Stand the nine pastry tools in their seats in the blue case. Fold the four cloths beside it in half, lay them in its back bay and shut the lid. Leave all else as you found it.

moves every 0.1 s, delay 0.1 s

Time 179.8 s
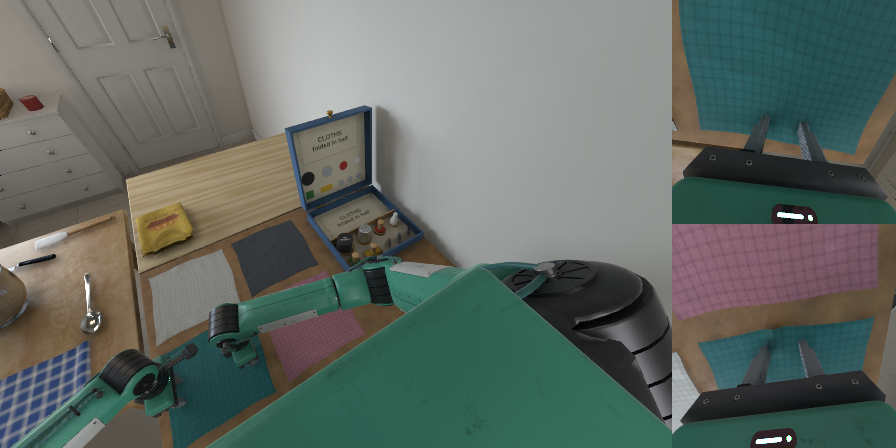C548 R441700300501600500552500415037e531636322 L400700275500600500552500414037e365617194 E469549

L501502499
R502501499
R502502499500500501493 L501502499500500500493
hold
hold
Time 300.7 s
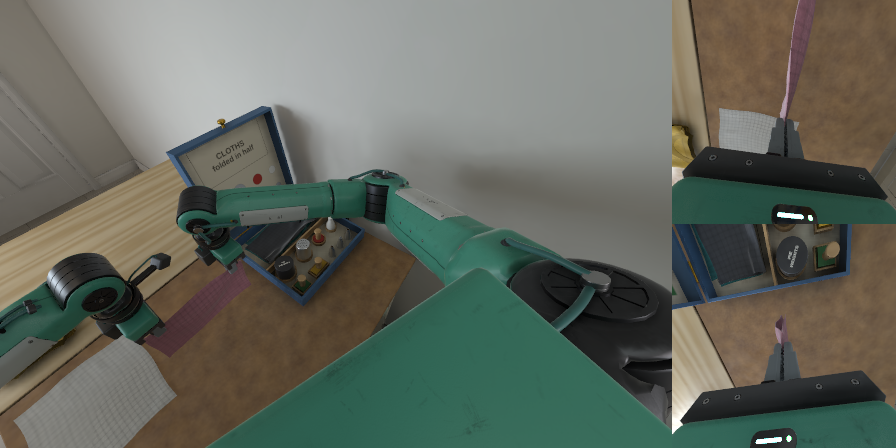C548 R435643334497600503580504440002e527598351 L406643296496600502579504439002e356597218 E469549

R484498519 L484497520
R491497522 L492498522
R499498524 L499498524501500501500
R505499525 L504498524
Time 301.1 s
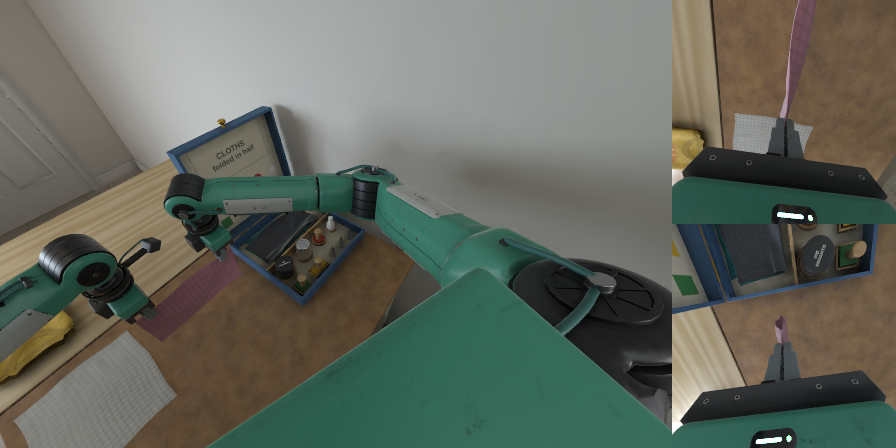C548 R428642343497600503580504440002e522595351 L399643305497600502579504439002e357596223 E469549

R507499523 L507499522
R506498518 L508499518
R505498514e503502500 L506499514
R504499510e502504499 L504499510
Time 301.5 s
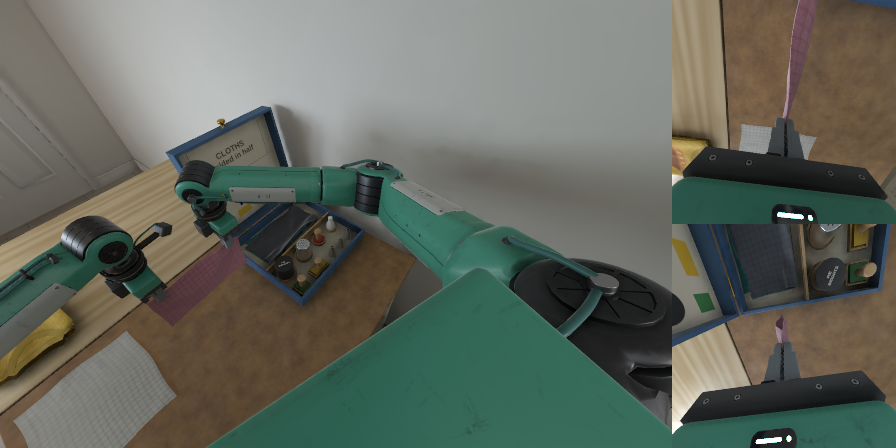C548 R429642354496600503580505440002e525593352 L401643316496600503579505439002e361597233 E469549

R503500506e501500500 L503499507
R502499503
hold
hold
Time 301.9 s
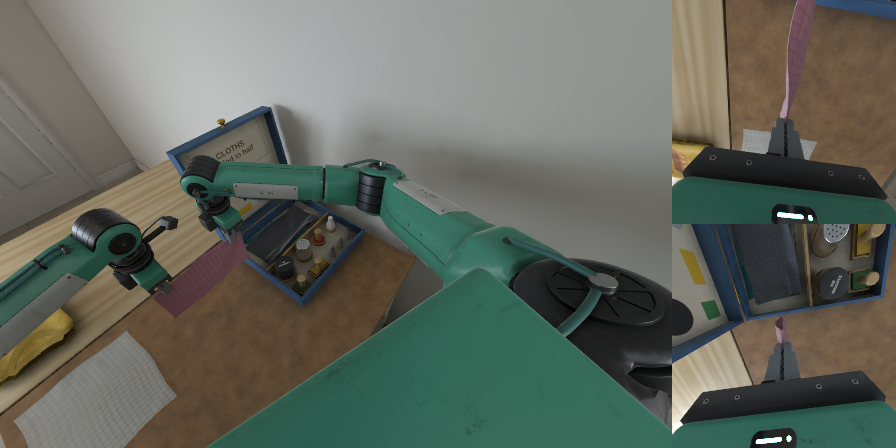C548 R430642356496600503580505440002e525593352 L401643318496600503579505439002e362597234 E469549

hold
hold
hold
R502499498
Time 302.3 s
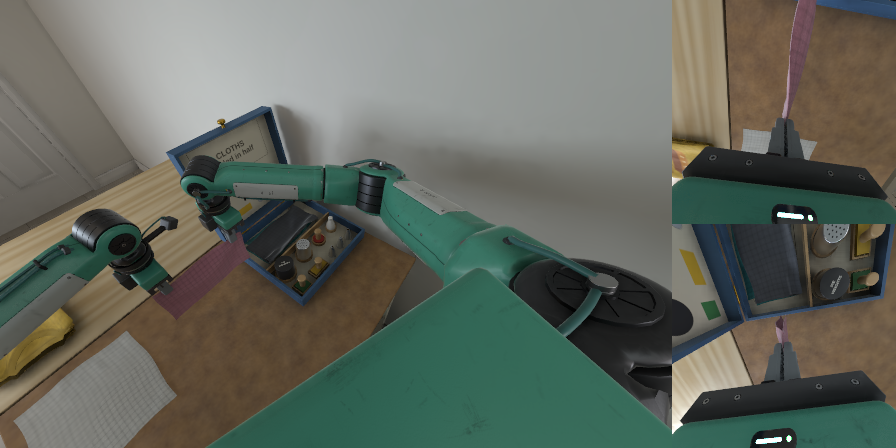C548 R430642357497600503580505440002e525593352 L401643318496600503579505439002e362597234 E469549

hold
hold
hold
hold
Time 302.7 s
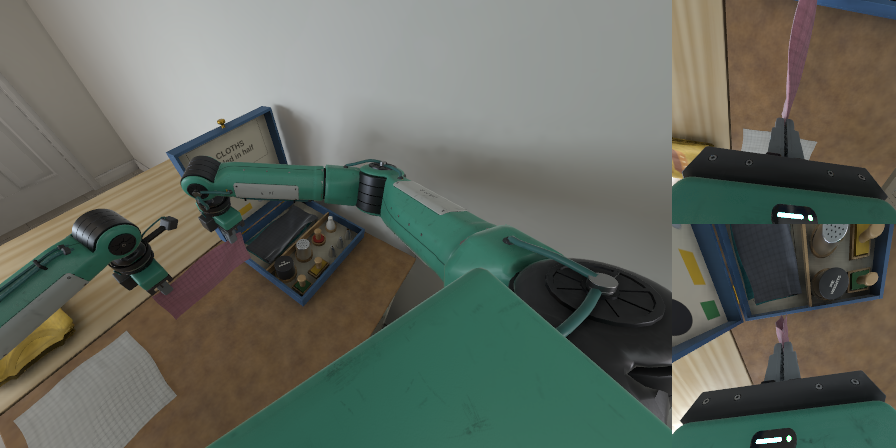C548 R431642356497600503580505440002e526593352 L401643318496600503579505439002e361597234 E469549

hold
hold
hold
hold
Re498508496
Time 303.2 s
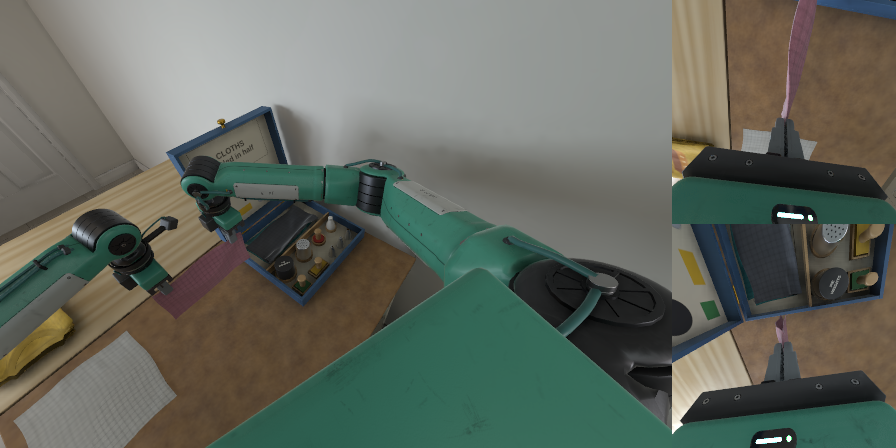C548 R431642356497600503580505440002e526593352 L401643318496600503579505439002e362597234 E469549

Re497521490
Re495529485
R501499500e493531482
Re491530480
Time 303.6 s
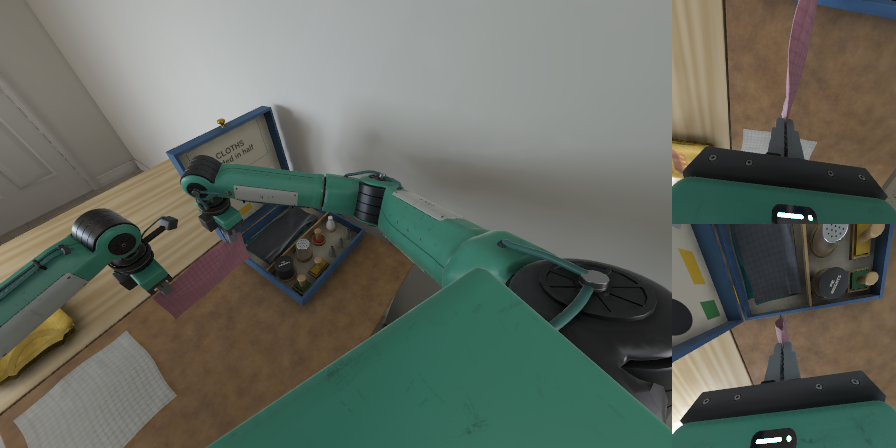C548 R431642356496600503580505440002e524604347 L401642318496600503579505439002e361597234 E469549

Re490527479
Re489525478
Re491518483
hold
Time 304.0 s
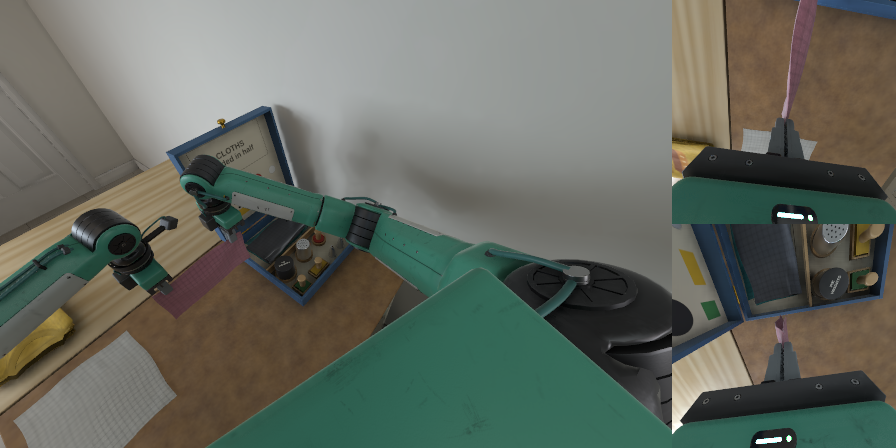C548 R431642356496600503580504440002e520615338 L401643318496600503579505439002e362597235 E469549

hold
hold
hold
R504499504500501501500 L503499504
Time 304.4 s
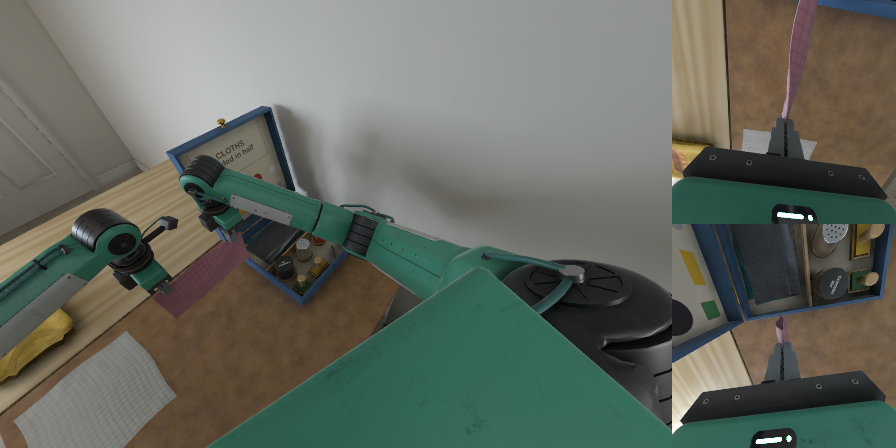C548 R431642356497600503580505440002e520615338 L401643318496600503579505439002e361597235 E469549

R506499508e507494507 L506499508
R510499514500500501500e511488513 L510499514
R512498519e514485516 L513499518
R515499523500500501500e516484516 L515499523
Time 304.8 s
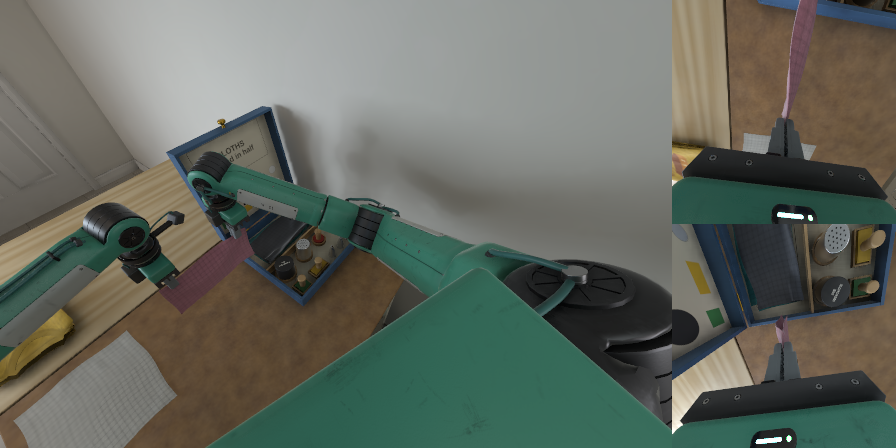C548 R434642362496600503580505440002e525611343 L405643324496600503579505440002e365597241 E469549

R516499526 L516499525
R517499527501501501500 L517499526501500501500
R517499526 L517499526
R517498526501500501500 L516499526501500501500
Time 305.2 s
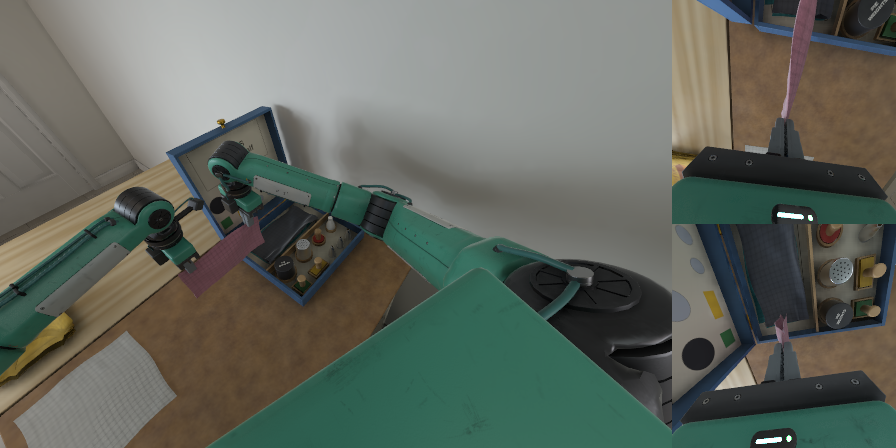C548 R440643372495600504579507439002e530608346 L411643334495600503579506440002e370597249 E469549

R516499527 L515499526
R515500527501500501500 L515499527502500501500
R515499527501500502500 L515499527502500502500
R514499527502500502500 L515499526502500502500
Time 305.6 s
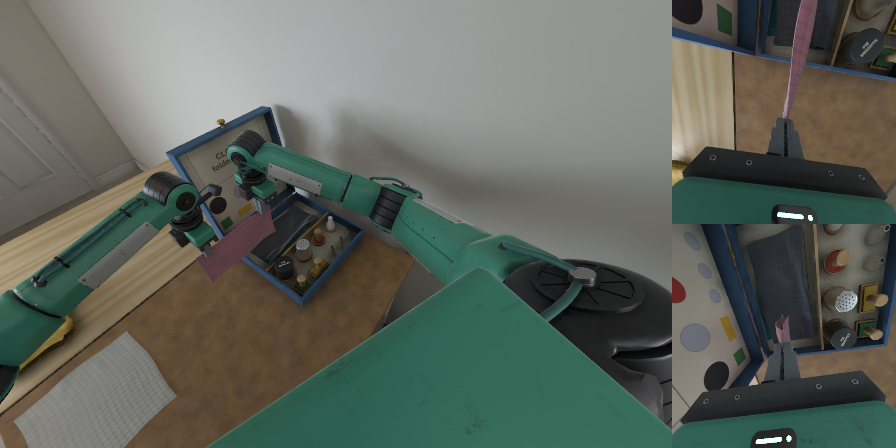C548 R448643386493600505579509439002e537605349 L418643348494600505579508440002e380596263 E469549

R514499527502500502500e506497503 L515499526502500502500
R514499526502500502500e505498502 L514500527502500502500
R514500527502500502500 L514500527502500503500
R514499528502500502500 L514499527502500503500
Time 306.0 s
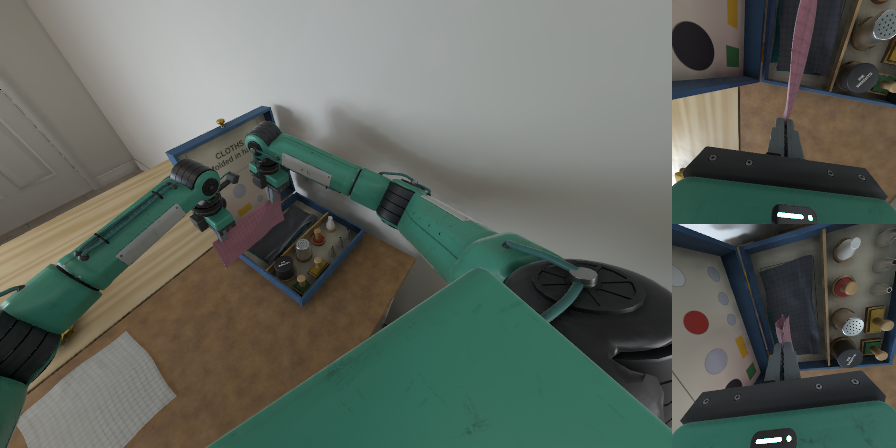C548 R453643397490599507579512440002e540604350 L423643359491599506579511440002e387595270 E469549

R513500527502500503500 L514499527502500502500
R513500526502500503500 L513499527503500502500e526489521
R513500526502500502500 L513500526503500502500
R510500525502500502500 L510501525502500502500
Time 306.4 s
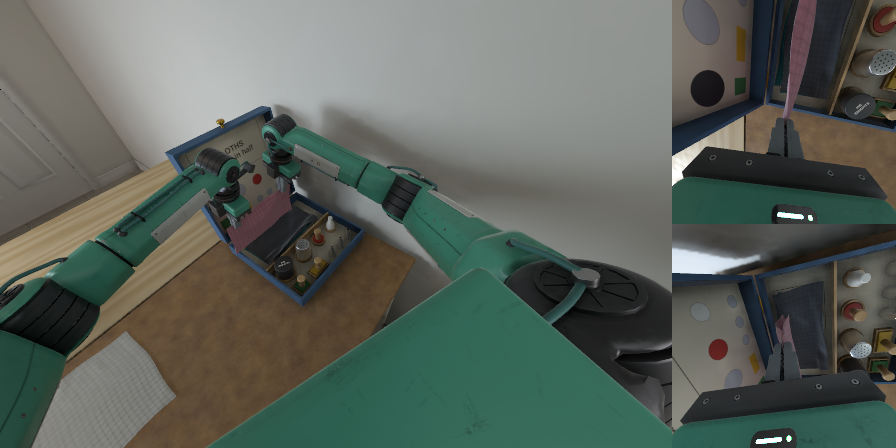C548 R459643410486599509578517440002e543601352 L429644371487599509579516440002e399591279 E469549

R506502523502500502500 L506503523502500503500
R500505520503500503500 L501505520503500503500
R495508515503500503500 L496507515503500503500
R492508510502500502500 L492509510502500502500
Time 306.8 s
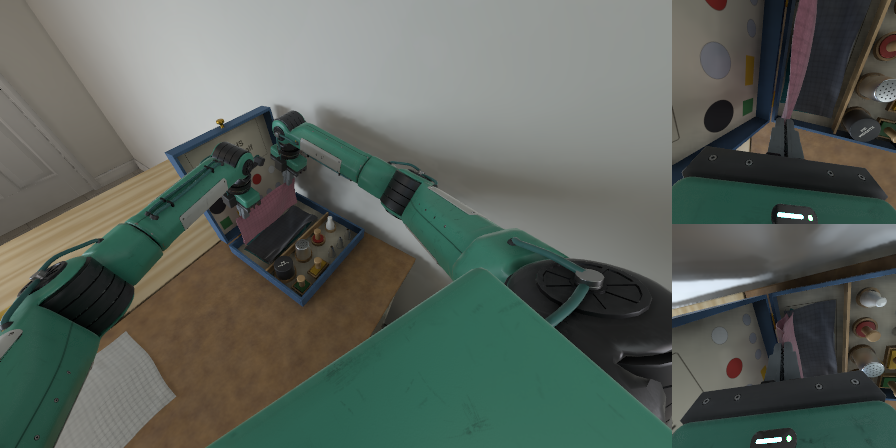C548 R460646421482598513577522441002e541599353 L431647382483598512578521441002e411587286 E469549

R491508507502500502500 L491508507502500502500
R492506504 L492506504
R495503502501500501500 L495503501501500501500
L498501499
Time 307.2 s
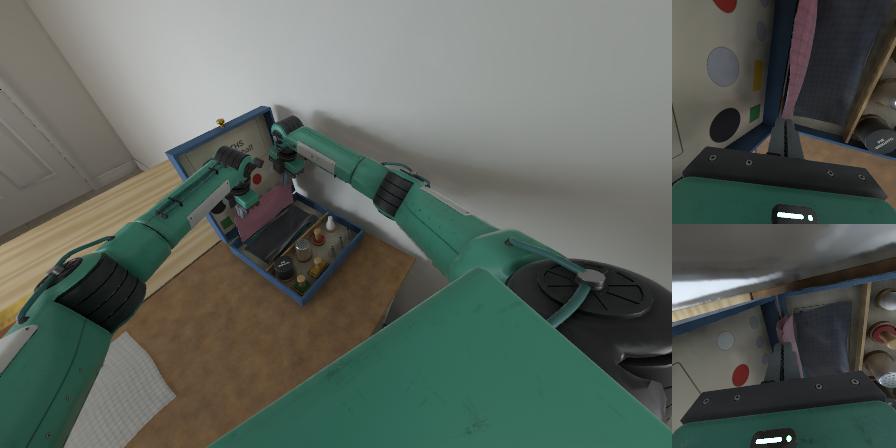C548 R457650423480597514577524441002e537598352 L428650385481597514577523441002e414588287 E469549

hold
hold
hold
hold
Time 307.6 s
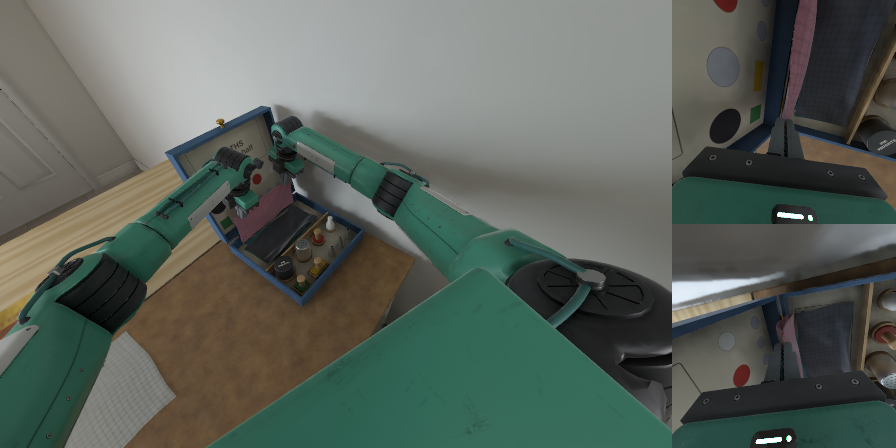C548 R457649424480597514577525441002e537598352 L428650385481597514577524441002e414588287 E469549

hold
R499498498
R499498497 L499498497
R499498497
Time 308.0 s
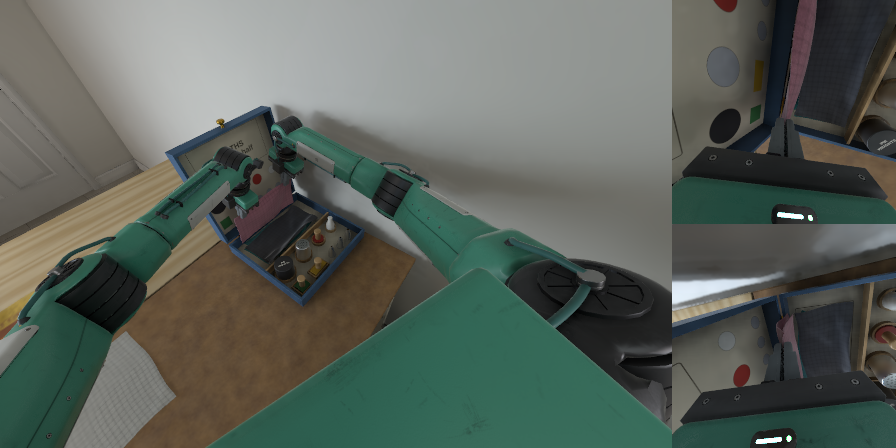C548 R457649423480597514577525441002e537598352 L427650385481597514577524441002e414588287 E469549

hold
hold
hold
hold
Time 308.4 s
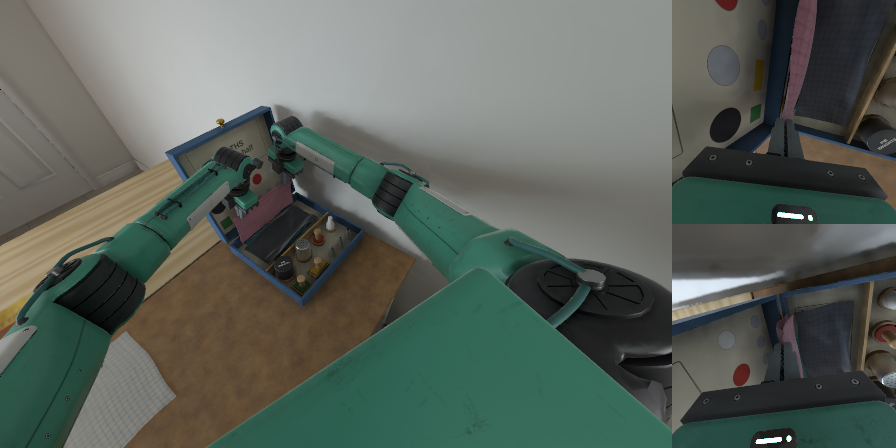C548 R457649423480597514577525441002e537598352 L427650385481597514577524441002e414588287 E469549

hold
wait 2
R501501498 L501501497
R502503497 L502503496
R504505496 L503506495
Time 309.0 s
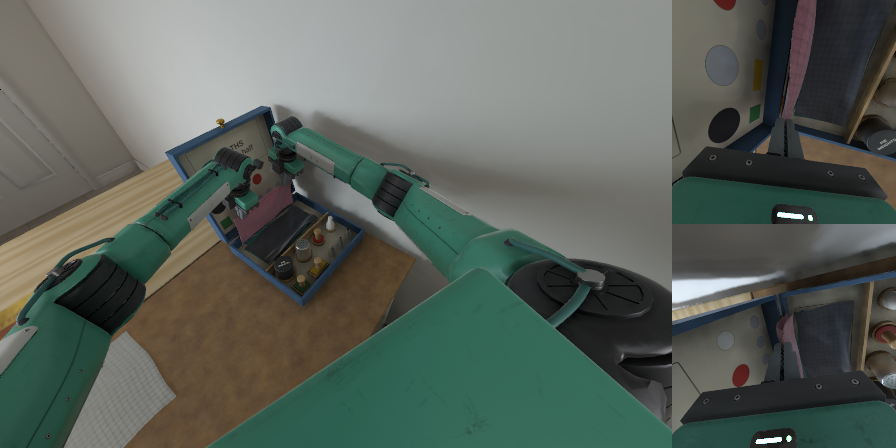C548 R457650423480597514577525441002e538599352 L428651385481597514577524441002e414589287 E469549

R505507495 L505508495
R506510494 L506509494
R507511493 L507510493
R507510492 L507510492
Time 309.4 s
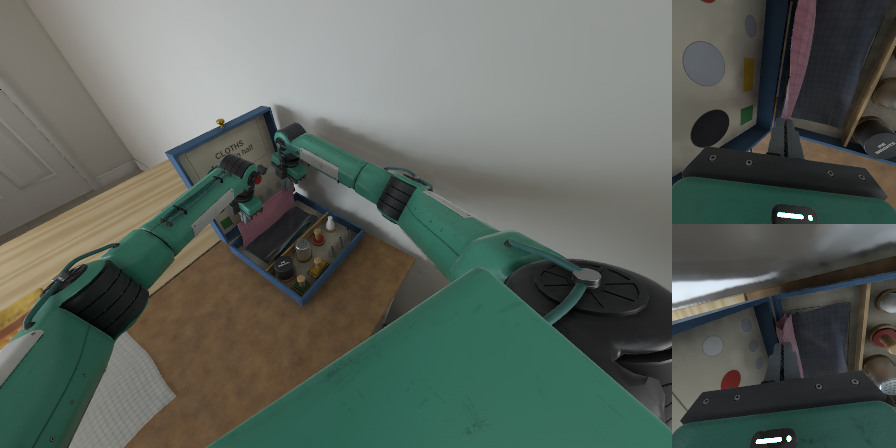C548 R460655421480597514577525441002e541602351 L431655383481597514577524441002e414591286 E469549

R508510492e503509497 L507510492500500499500
R508510493499500499500e501509495 L508510492
R508510493e503507496 L508510492499500499500
R508510492 L508509492
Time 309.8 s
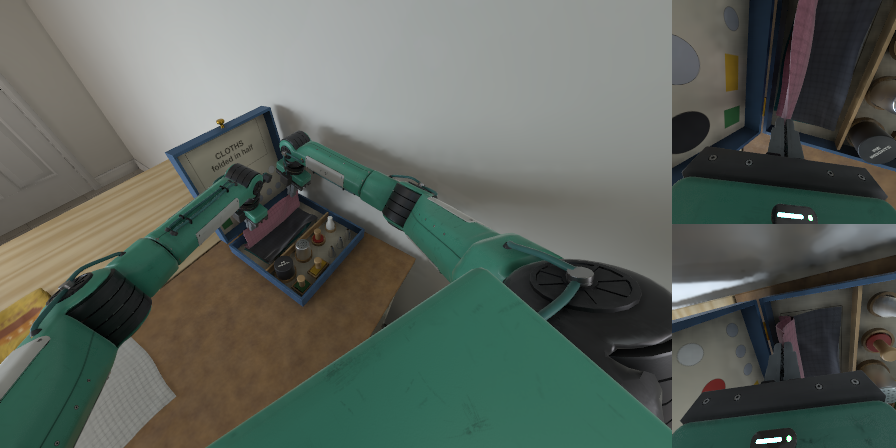C548 R463660419481597513577523441002e544606350 L434660380482597513578522441002e414595285 E469549

R509509492500500499500 L508509492
R508509492 L508510492500500499500
R508509492499500499500 L508510492
R508510492499500499500 L508510492499500499500
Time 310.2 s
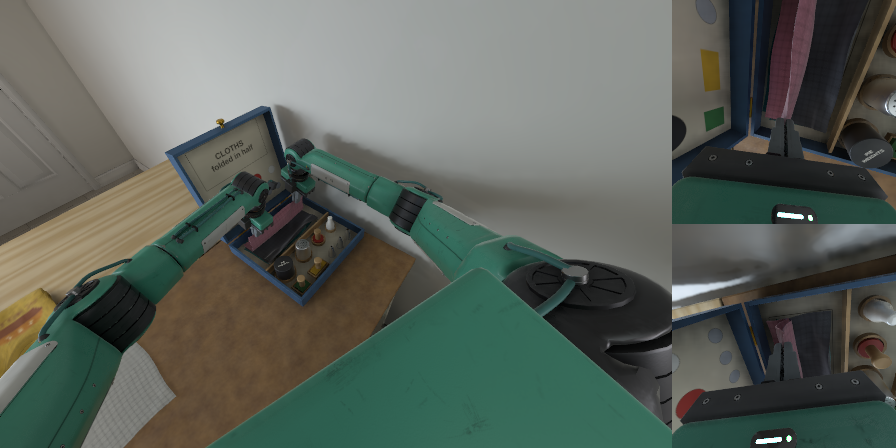C548 R466664416482597513577522441002e548608349 L437665378483598513578521441002e414597284 E469549

R508510493499500499500 L508510493499500499500
R508510493 L509509493499500499500
R508509492499500499500 L509509492499500499500
R509509492499500498500 L508510492499500498500
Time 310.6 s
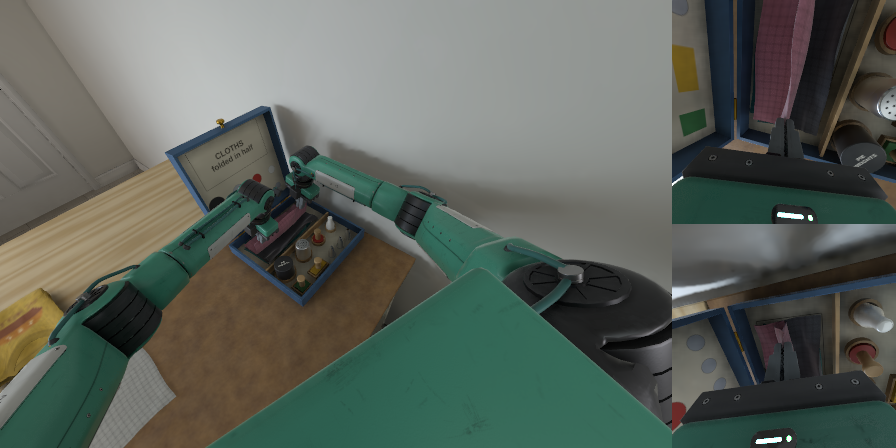C548 R471670413484598511578520440002e552611347 L442670375485598511578519441002e416601283 E469549

R509509493499500498500 L508510492499500498500
R508510493499500498500 L508509492499500498500e505503500
R508510492499500498500 L509509492499500498500e505502500
R508509492499500498500 L508509493499500497500
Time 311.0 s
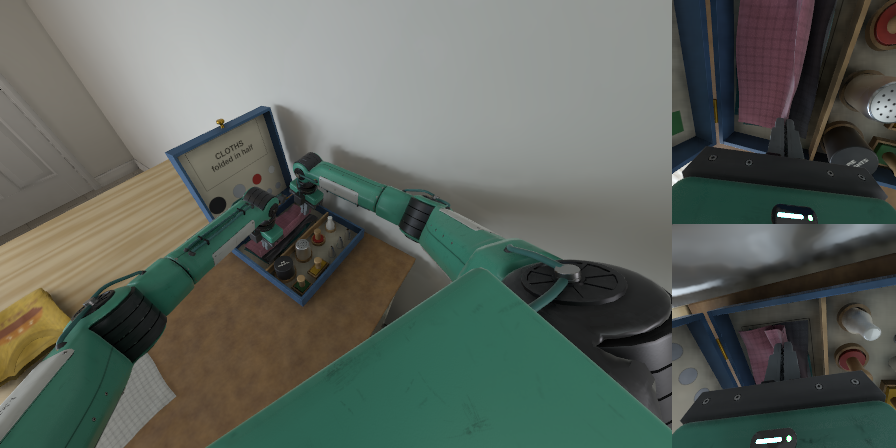C548 R474674411486599510578517440002e553612346 L445674372487599509579516440002e417603282 E469549

R507508493498500498500 L507508493499500498500
R505506495 L505506494499500499500
R504504496499500499500 L504504495499500499500
R503502496500500499500 L503502497
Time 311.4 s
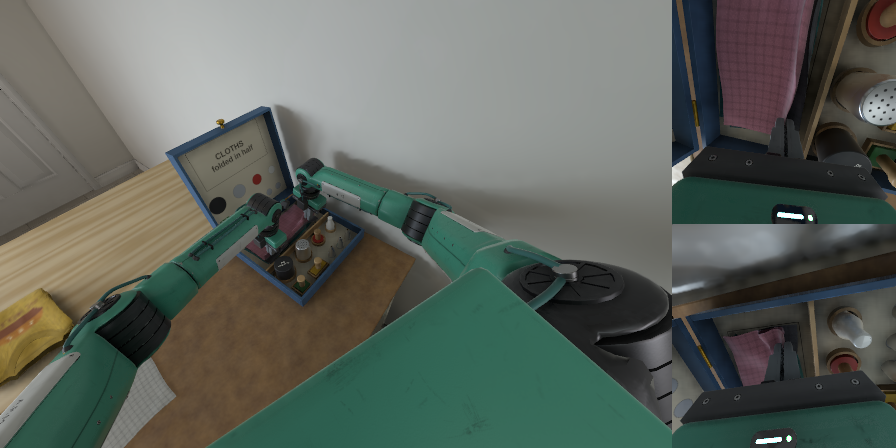C548 R477678408489599507579513440002e555613345 L448678370490599507579512440002e418605281 E469549

R502501497 L502501497
R501500498
hold
hold
R500499499500500500513 L500499499500500499513
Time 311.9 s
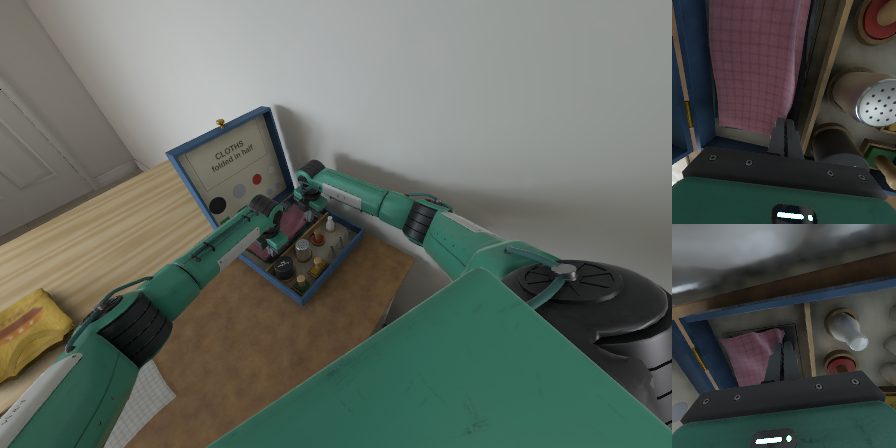C548 R478679408489599507579513440002e556614345 L448679369490599507579512440002e419606281 E469549

hold
hold
hold
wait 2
R501498498500500499500 L500499498
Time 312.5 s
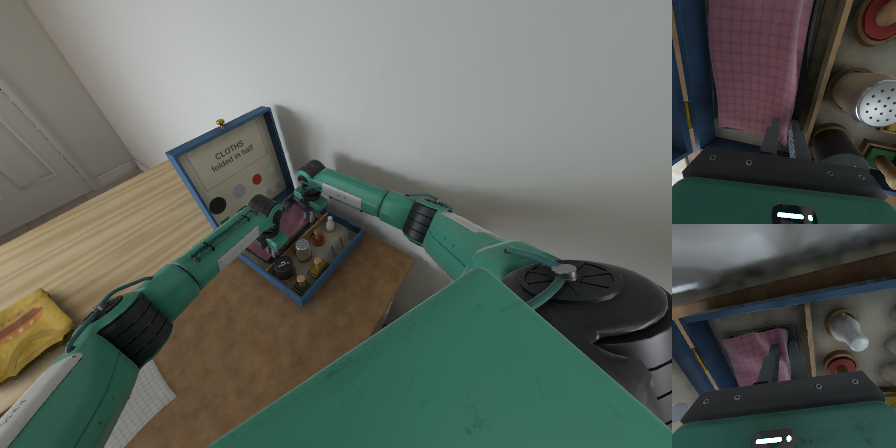C548 R478679408489599507579513440015e556614345 L449679370491599507579511440015e419606281 E469549

R502498497499500498500 L502498497499500499500
R503497496 L503497496
R503496496499500498500 L503496495499500498500
R504494496499500498500 L503495495499500498500
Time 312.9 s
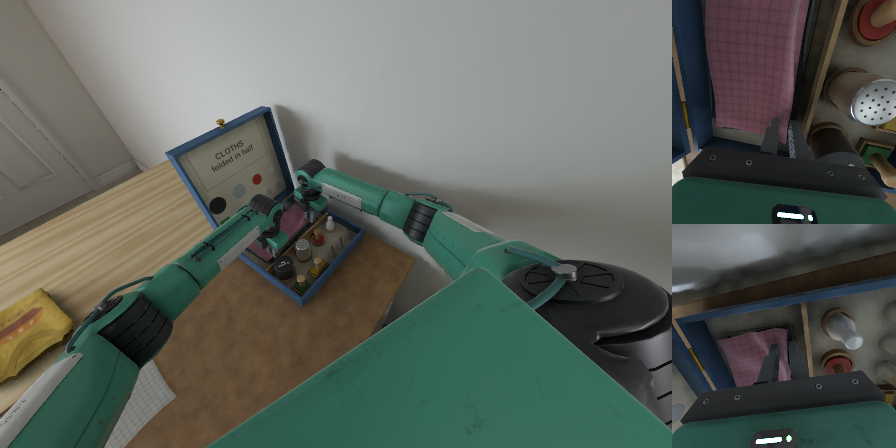C548 R479678407492599506579510440015e556613345 L450678369493600506579509440015e418606281 E469549

R504493495499500498500 L504493495499500498500
R505491495499500498500 L504491496498500498500
R503489496498500498500 L503490496
R501486498498500498500 L502486497499500498500
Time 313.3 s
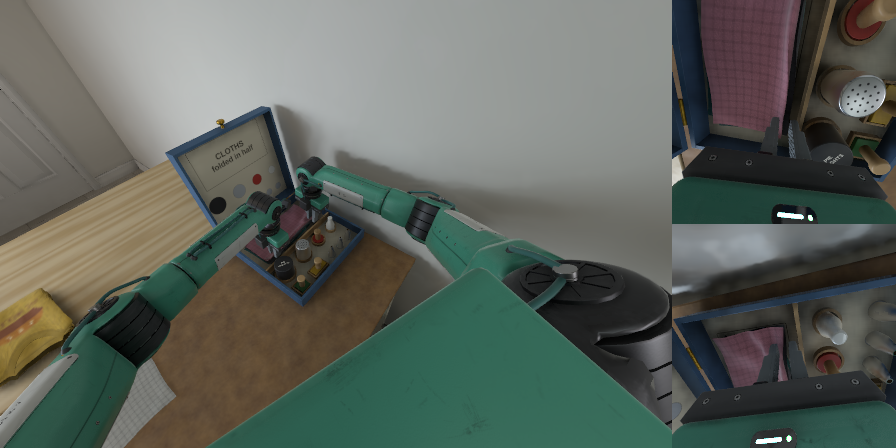C548 R481675406495600504579506439015e557612346 L451675367495600503580506440015e417605281 E469549

R498482500498500498500 L498481499498500497500
R496478501498500497500e487493505 L495478502498500497500
R494476503498500497500 L493477503498500497500
R493478503499500498500 L493479503
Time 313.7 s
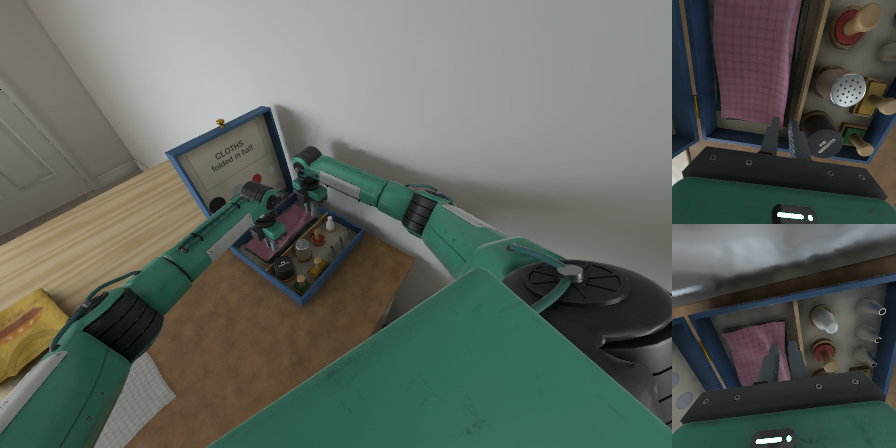C548 R480667406498600501579502439015e555609348 L450668368499600501580501440015e416603282 E469549

R495483502 L494484502
R497490500 L497490500
R499495500 L499495499
R500498499
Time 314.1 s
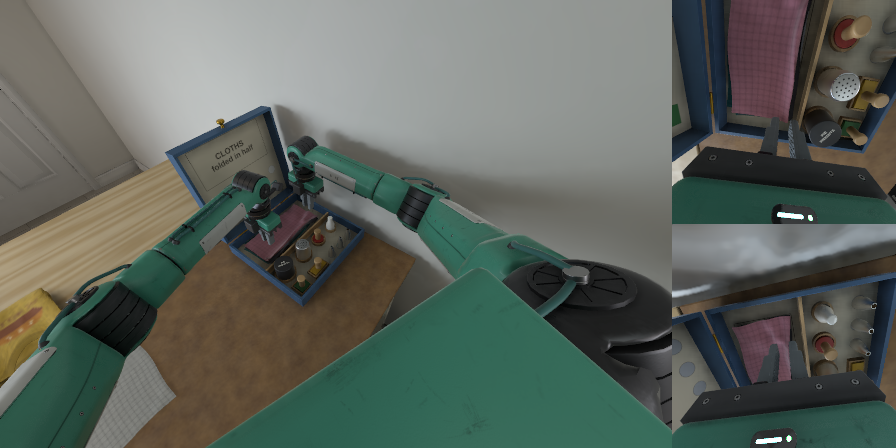C548 R478662408499600500579501439015e552606350 L448662369500600500580500440015e414600283 E469549

hold
hold
R495498494 L495499493
R490498488500501500506 L489498488500501500506
R484498480 L482498481
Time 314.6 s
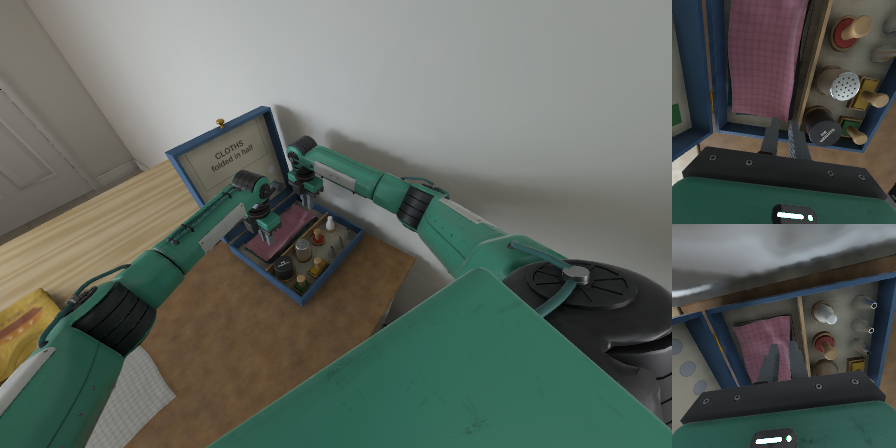C548 R477662407499600500579501439015e551606350 L448662369500600500580500440015e413600282 E469549

R479498474500501500505 L478499475500501499508e470505484
R475498469 L473499470
R472498466500501500505 L469498468500502500505
R471498464500502500500e481509493 L468498467
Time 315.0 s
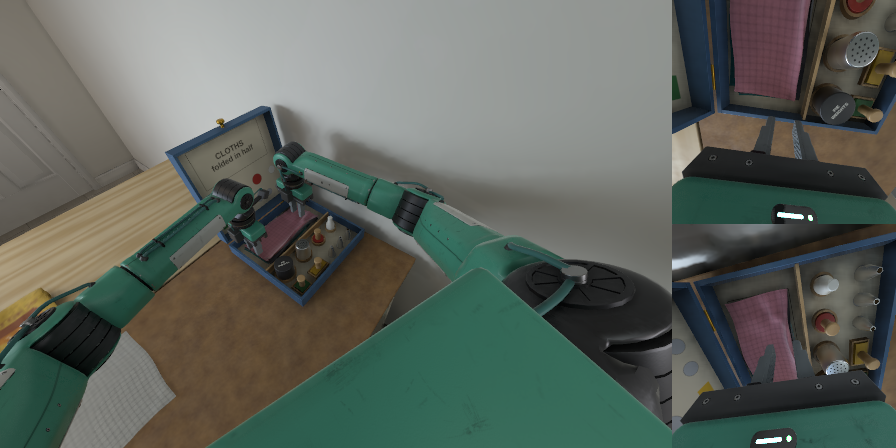C548 R468661397499600500578501438026e549609348 L438661359501600500579500439026e399603274 E469549

R471498465500502500505e479510492 L468499467500502500504
R470498465500502500500e477508492 L469499466
R471499465e477507492 L468499467499502500500
R472500465500502500500e477507491 L468500468499503500500
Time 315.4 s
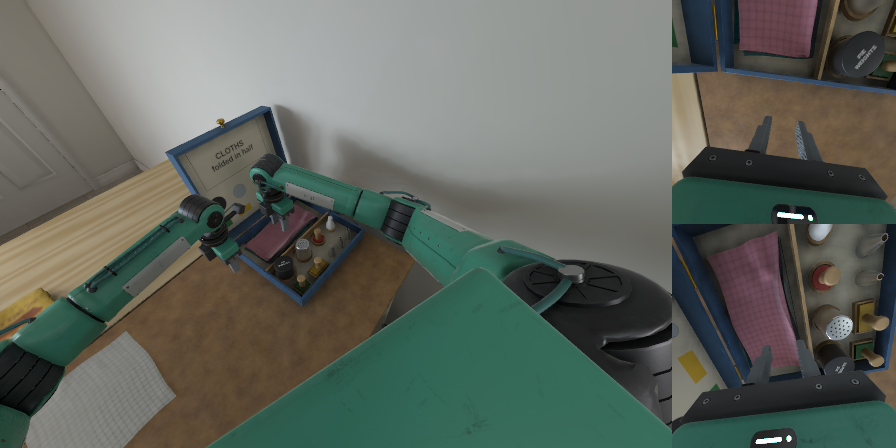C548 R454661380499600500576501435036e539614344 L423661343500600501577500436035e381605257 E469549

R473502466500503500500e476507490 L468502469500503500500
R472502466500504500500e476507490 L468503471500504500500
R473502466500505500503e475506489 L467504472499504500503
R473503467500505500500e475506488 L468504472499504500500
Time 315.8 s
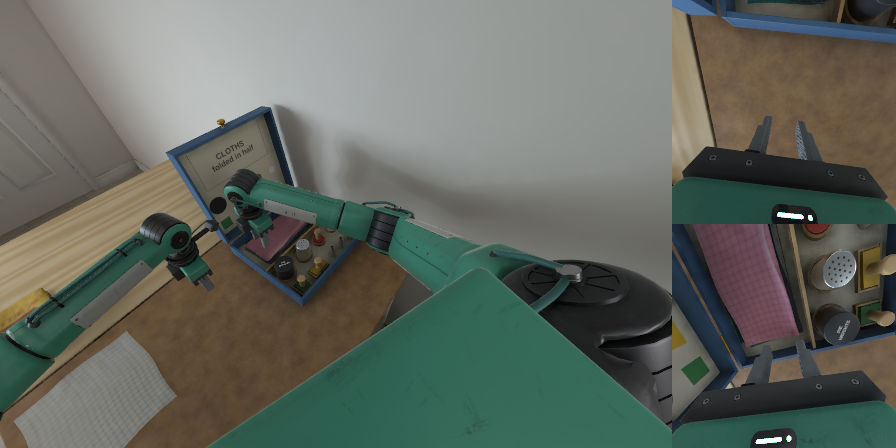C548 R441662366500600500573501432038e530617340 L408662330500600500573500432036e370605243 E469549

R474503468500504500500e475505487 L468503473500505500500
R474504467500504500500e475505486 L468504472500505500500
R474503467500505500500e474504485 L468503473500505500500
R474503466499505500500e475499489 L468504473500505500500
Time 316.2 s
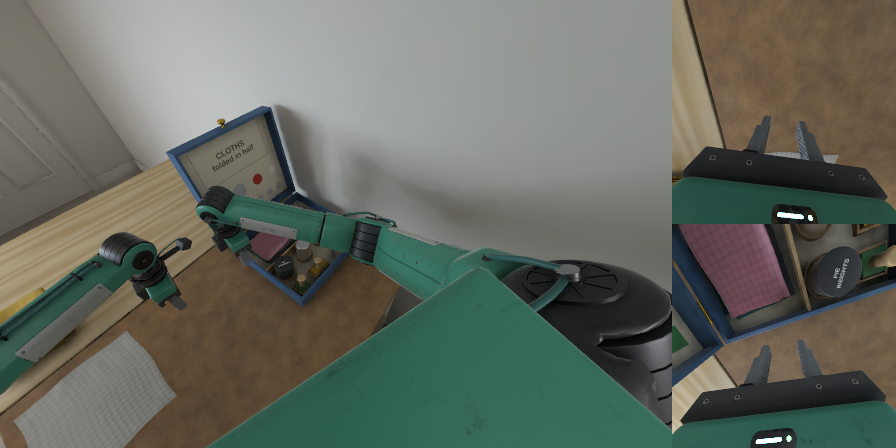C548 R429664351500600500568500427039e519619334 L394665318501600500568500427038e362602229 E469549

R474504467500505501500e475495492 L468504473500504500500
R473503468500505501500 L469504473500504500500
R474503467500504500500 L470503473500505500500
R476502469500504500500 L472503475500504500500
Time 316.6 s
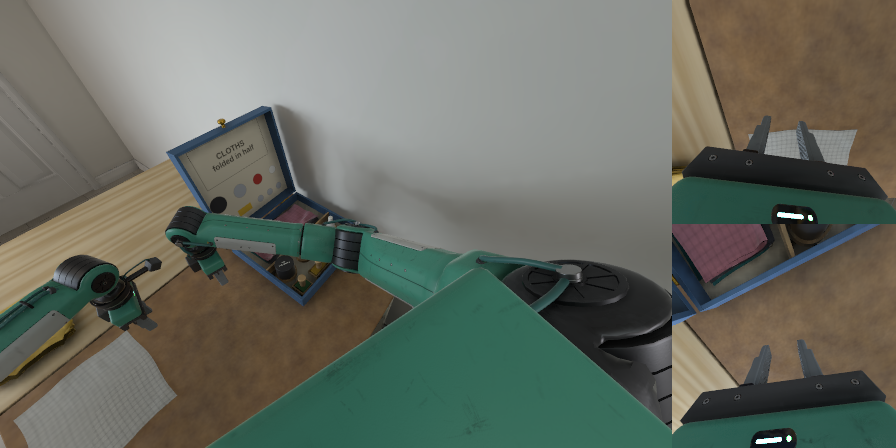C548 R417666337500600500562500422039e508618329 L380667306501600500563500422038e357599215 E469549

R479502473500504501500 L475503478499504500500
R483502478500503501500 L480502483
R487501483500502500500 L484501487500502501500
R491500488500502500500 L489500490500502501500
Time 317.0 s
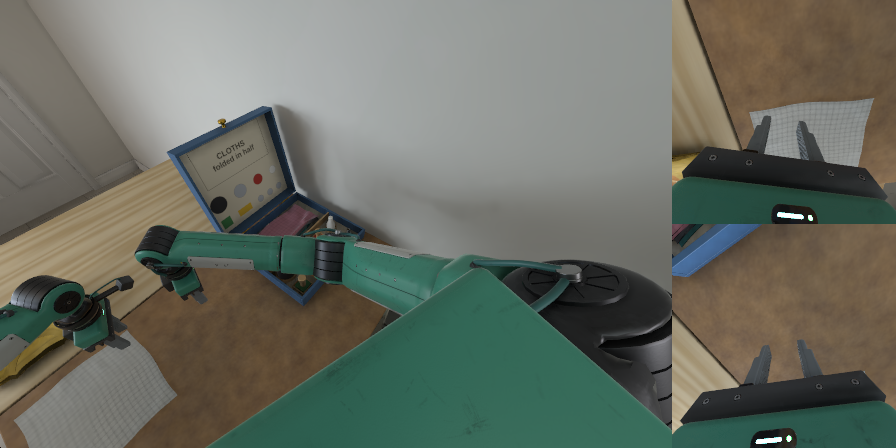C548 R408667326500600500558500418039e500618323 L369668298501600500559499419038e355597207 E469549

R495500492 L494499493
L498499497500501500500
R501499499
hold
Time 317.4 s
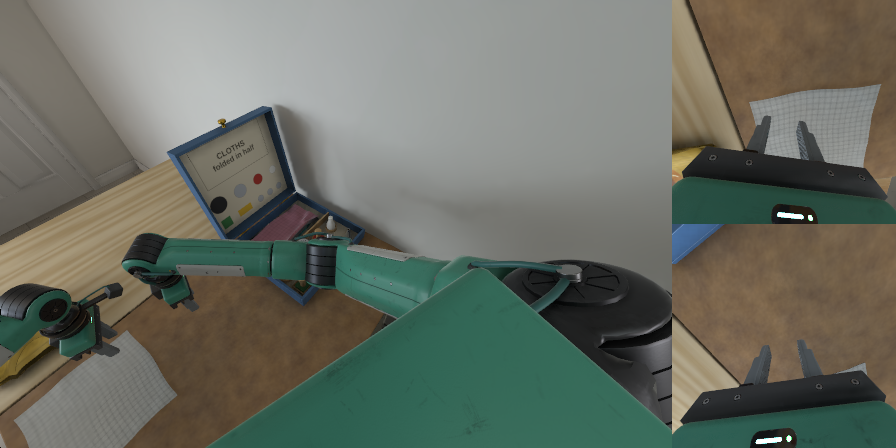C548 R405668323500600500557500418039e499618322 L366668296501600500557499418038e354596205 E469549

hold
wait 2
R502499501 L503499501
R503499502
hold
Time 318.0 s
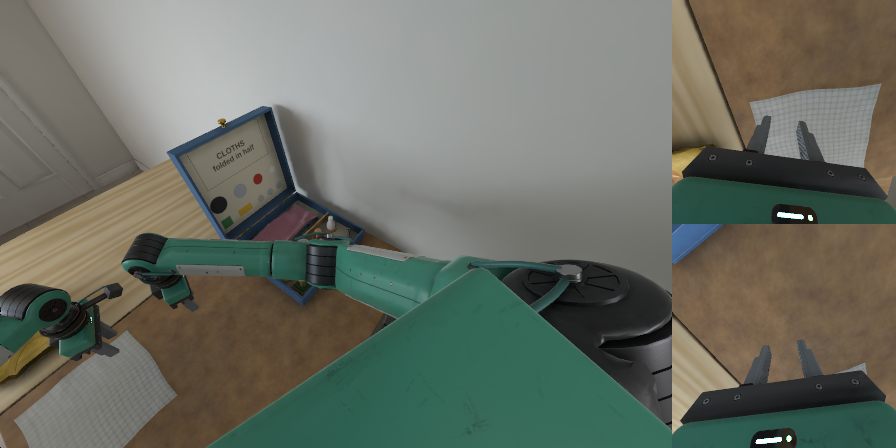C548 R406668324500600500557500418039e499618322 L366669296501600500557499418038e354596206 E469549

hold
R501499499
hold
B500500508
